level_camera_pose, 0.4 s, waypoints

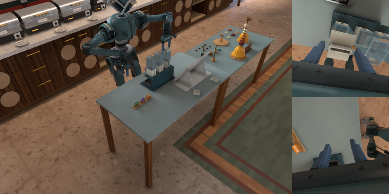R -215 1181 1681, 1 100 -1, -70 1 72, 48. L 164 1027 1872, 0 100 -1, -71 0 -70, 73. Base. Camera 1362, -2 66 75, 100 2 0
R446795670501600499430501572048 L541757718500600499429500430073 B500500500

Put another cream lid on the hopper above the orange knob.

L541754718500600499429500430073
